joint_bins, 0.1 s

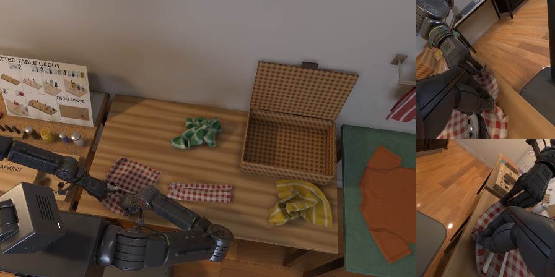R joints 21 52 -65 129 55 -53 -17, 267 -75 46, -10 2 -99, 15 99 0, 0, tips 11 39 103, 18 37 104, 3 41 107, -11 38 102, -24 40 92. L joints 83 40 -126 121 85 -25 -23, 293 50 68, -11 1 -99, 15 99 0, 0, tips 11 -34 106, 16 -42 105, 4 -41 107, -11 -39 103, -23 -40 92. Torso joints 765. Base. Camera -51 -435 1420, 45 6 -89, 15 -99 1

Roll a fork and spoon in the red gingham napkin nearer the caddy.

131 128 129 126 134 127 126 0 128 128 128 128 128 128 128 128 128 128 128 128 128 128 128 129 128 130 124 145 125 115 0 128 128 128 128 128 128 128 128 128 128 128 128 128 128 128 128 128 128 128
